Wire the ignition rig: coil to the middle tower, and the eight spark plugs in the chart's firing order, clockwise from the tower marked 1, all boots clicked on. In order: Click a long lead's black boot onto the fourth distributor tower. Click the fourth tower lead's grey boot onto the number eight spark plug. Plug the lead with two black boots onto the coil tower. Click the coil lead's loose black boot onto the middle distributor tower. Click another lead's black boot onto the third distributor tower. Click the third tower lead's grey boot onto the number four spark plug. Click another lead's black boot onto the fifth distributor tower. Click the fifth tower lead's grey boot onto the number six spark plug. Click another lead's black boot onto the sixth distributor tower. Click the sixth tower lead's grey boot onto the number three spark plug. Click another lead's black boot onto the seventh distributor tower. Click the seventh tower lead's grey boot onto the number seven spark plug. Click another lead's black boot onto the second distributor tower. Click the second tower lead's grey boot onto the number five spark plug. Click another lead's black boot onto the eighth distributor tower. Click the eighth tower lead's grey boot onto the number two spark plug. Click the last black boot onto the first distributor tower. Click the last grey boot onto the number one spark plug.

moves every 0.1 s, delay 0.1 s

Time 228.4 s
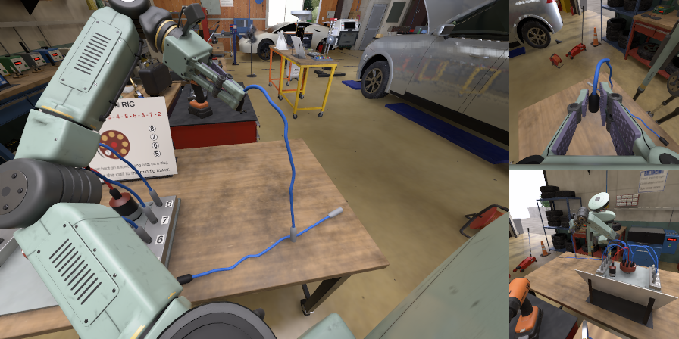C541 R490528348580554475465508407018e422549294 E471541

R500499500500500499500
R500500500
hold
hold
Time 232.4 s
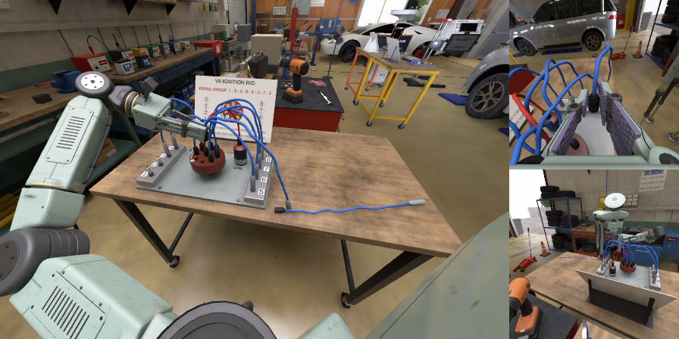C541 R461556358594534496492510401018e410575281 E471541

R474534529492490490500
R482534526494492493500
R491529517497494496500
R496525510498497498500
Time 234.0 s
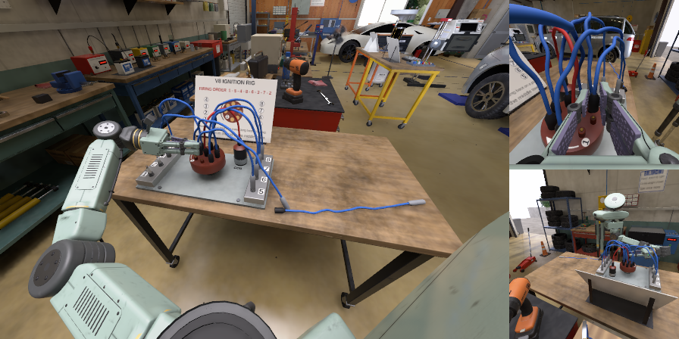C541 R450578372598519507508498400018e412591283 E471541

hold
R500503500500500499500
R500507500499499498500e498501498
R500510501498499498500e499503497
R499510500e500505499
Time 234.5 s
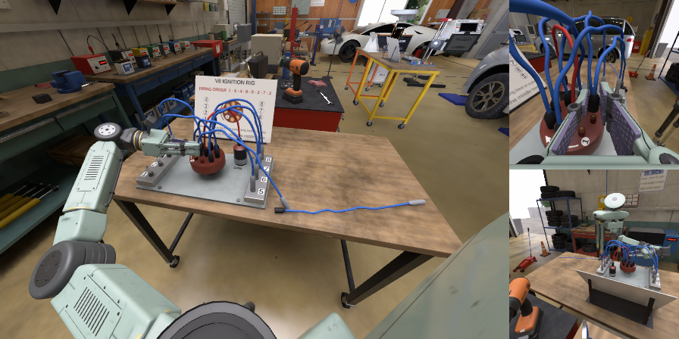C541 R450580372598518508508498400018e412592282 E471541

R500510500
R500510500
R501509500500500501500
R501509500
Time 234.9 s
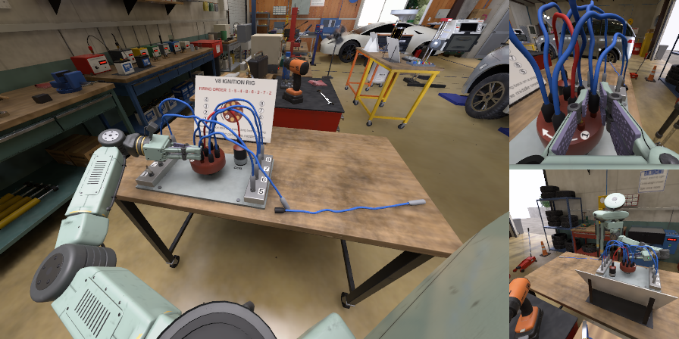C541 R450584372598517508509496400018e412594282 E471541

R500509500499500501500
R500511501499500501500
R501511501
R501511501
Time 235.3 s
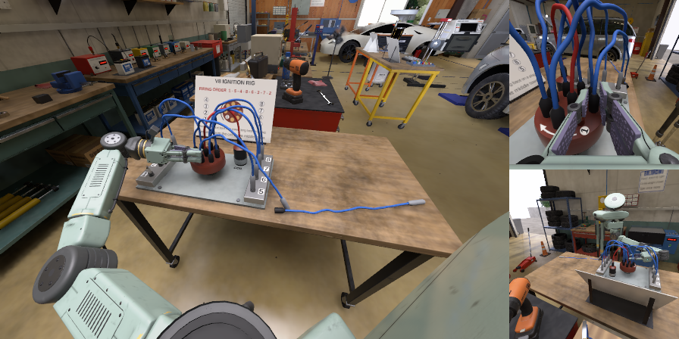C541 R450587372598517508509497400018e412596282 E471541

R501510501
hold
R500506501
R500503501499501501500
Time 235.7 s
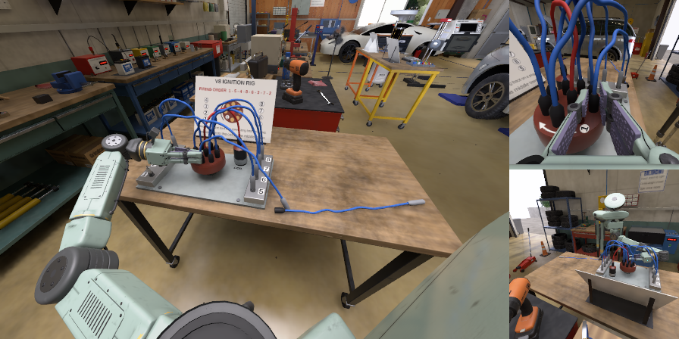C541 R450588372598517508509497400018e412596282 E471541

R500500501
R500498500500500500500
R500497500
hold
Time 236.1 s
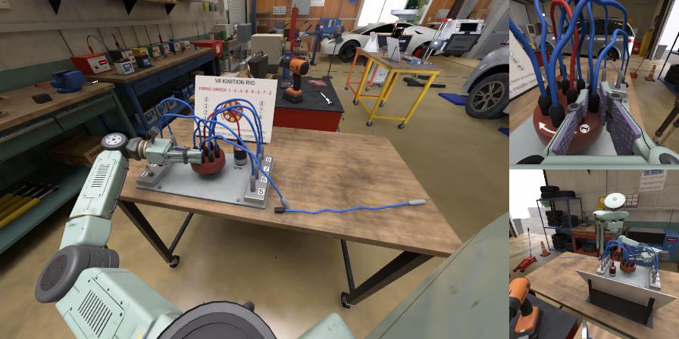C541 R450588372598517507508496400018e412596282 E471541

hold
R500500500500500500500
hold
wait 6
R500500500500500500510
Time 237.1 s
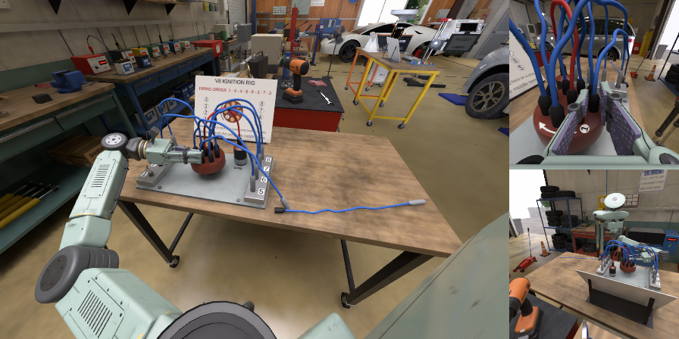C541 R450588372598517507508496400018e412596282 E471541

R500500500500500500507
hold
hold
R499500500
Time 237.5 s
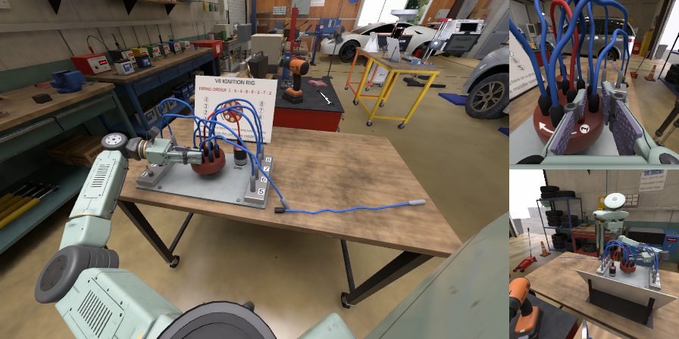C541 R450588372598517507508496400025e412596282 E471541

R497497500
R493492500
R486487499500499500500
R482483498500497501500
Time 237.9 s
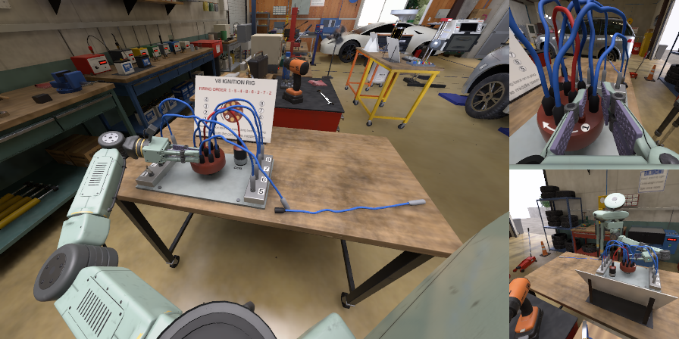C541 R448585372598517508508496400025e412595282 E471541

R483481496500493502500
R486482495500489503500
R492489496500489504500
R497495498500491503500
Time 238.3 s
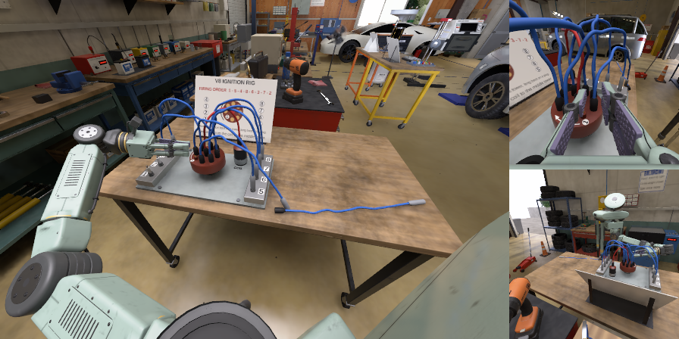C541 R441578370596521519521497402025e409591277 E471541

R500498499500495502500
hold
hold
hold
hold
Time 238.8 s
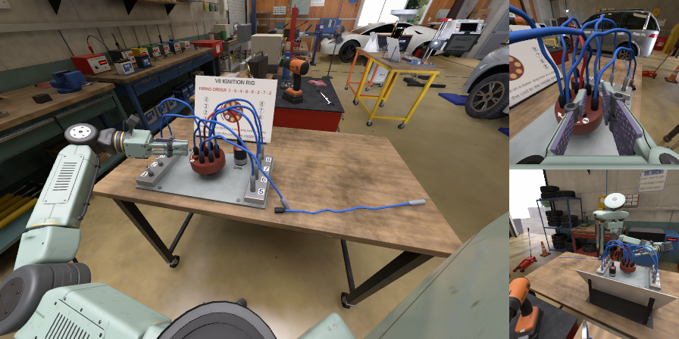C541 R441577370594524525527497404025e407590272 E471541

B499500500
B490503500
R500500500 B476508500
B462513500
B454515500
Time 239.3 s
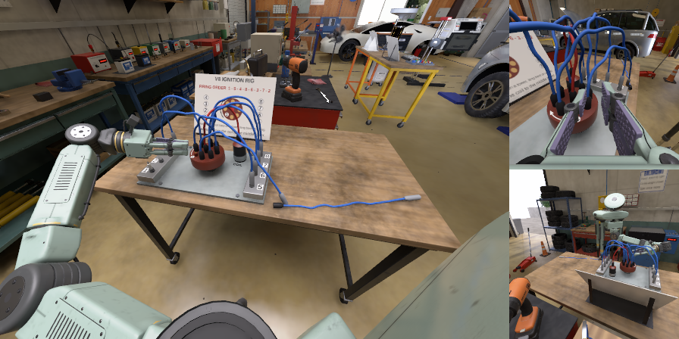C541 R441577370594524525526497404025e407590274 E471541

B450516499
B454515499
B462512500
B475508500
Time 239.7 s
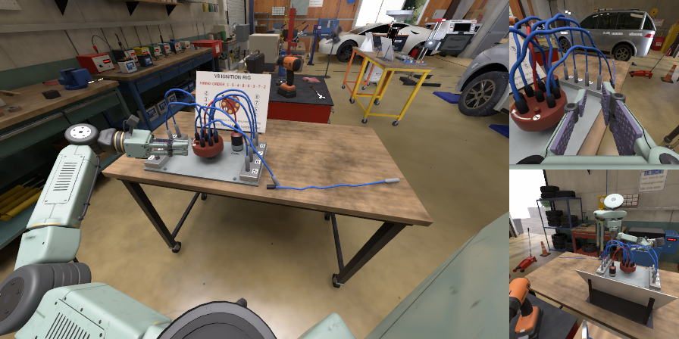C541 R441577370594524525527497404025e407590274 E471541

hold
hold
hold
hold
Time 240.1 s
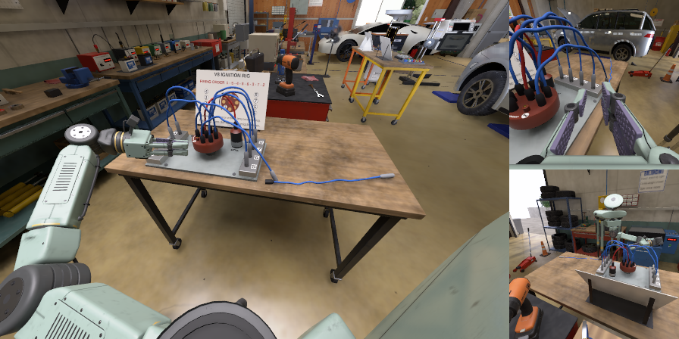C541 R441577370594524525527497404025e407590271 E471541

hold
hold
R501501500500499500500
R506501499500496501500
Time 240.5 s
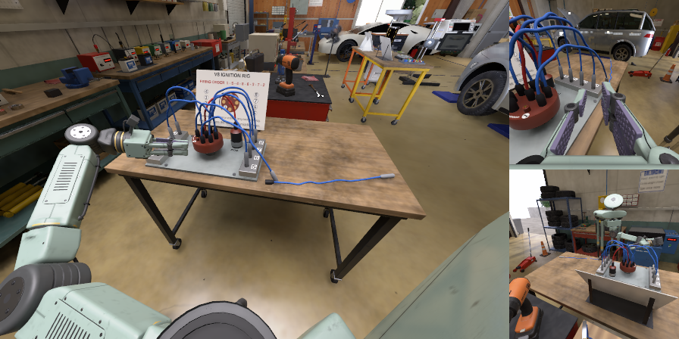C541 R441577370594524525527497404025e407590272 E471541

R512502500499491503500
R523504500497483506500
R532505499496475508500
R538505497495470509500
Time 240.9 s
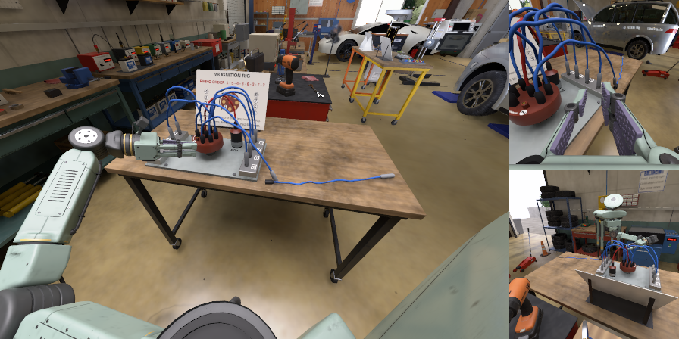C541 R449578370585531542545497411025e405591263 E471541

R540505496494468509500
R536505496494471507500
R529504496495477505500e505428478
R525504497495480504500e512424488
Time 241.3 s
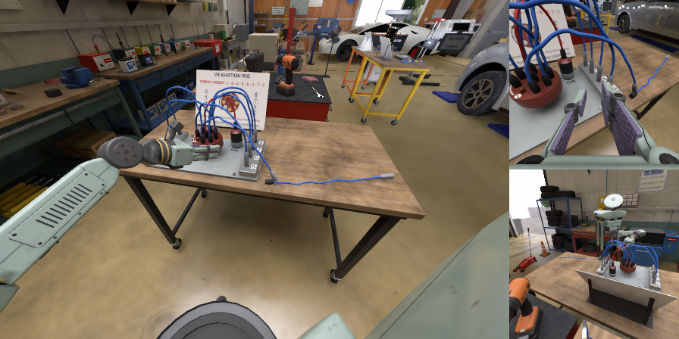C541 R465581369555545570579498439025e403573242 E471541

R523504497495481504500e520421497
R522503497495483503500e526427504
R521504497495485502500e525443510
R520505497495485501500e516469517
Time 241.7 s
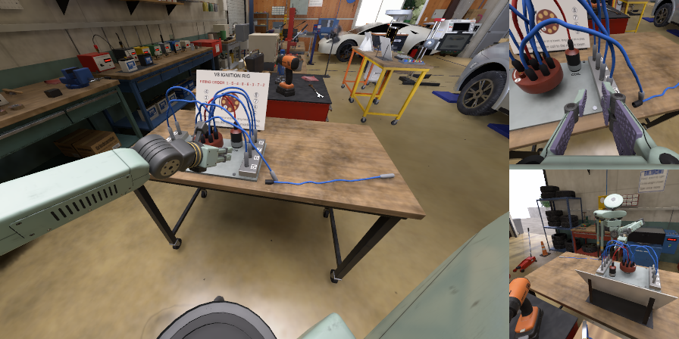C541 R475582368532553579593499463025e411540241 E471541

R522505498495483501500e507488529
R528507499493477502500e504499552
R535509499492471501500e515497577
R537510498492469500500e531489585
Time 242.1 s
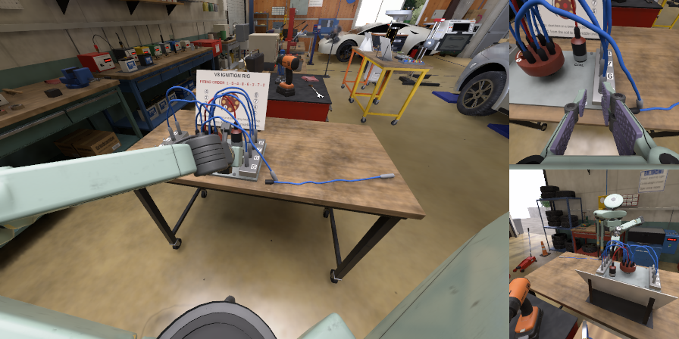C541 R486585367507561579600498493025e415532255 E471541

R536511498491470500500e544489585
R535512498491470499500e550501583
R538512498491468498500e555516584
R539512499491467496500e560522575
